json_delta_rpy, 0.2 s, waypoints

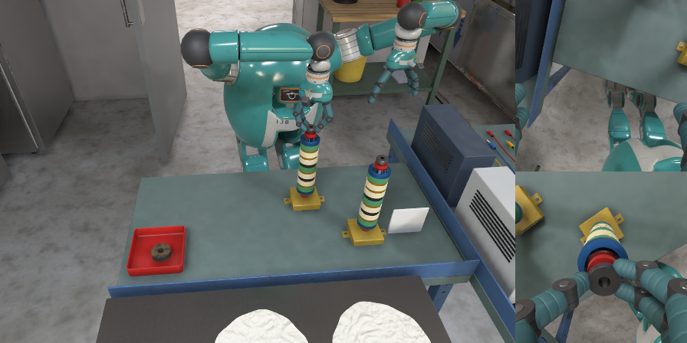R 415 -70 294, 0 0 -100, -71 -71 0, 18, tips 0 -17 145, 12 18 146, -12 18 146. L 380 216 323, 0 0 -100, 2 -100 0, 126, tips 0 75 145, 12 -74 146, -12 -74 146. Base. Camera 1254 -534 913, -73 26 -64, 34 94 -1

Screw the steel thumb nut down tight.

{"right": {"position": {"x": 0.6, "y": -3.4, "z": 1.1}, "rotation": {"roll": 0.1, "pitch": -0.3, "yaw": -54.9}, "grip": 0.03, "thumb": {"thumb_x": 0.0, "thumb_y": 35.3, "thumb_z": -22.5}, "index": {"index_x": 0.0, "index_y": -30.0, "index_z": -14.8}, "middle": {"middle_x": 0.0, "middle_y": -30.0, "middle_z": -14.9}}, "left": {"position": {"x": 0.3, "y": -0.4, "z": -0.2}, "rotation": {"roll": 0.1, "pitch": 0.0, "yaw": 0.0}, "thumb": {"thumb_x": 0.0, "thumb_y": -1.1, "thumb_z": 0.4}, "index": {"index_x": 0.0, "index_y": 0.0, "index_z": 0.3}, "middle": {"middle_x": 0.0, "middle_y": 0.0, "middle_z": 0.3}}, "base": {"forward": 0.4, "left": -0.4, "turn_left": 0.0}}
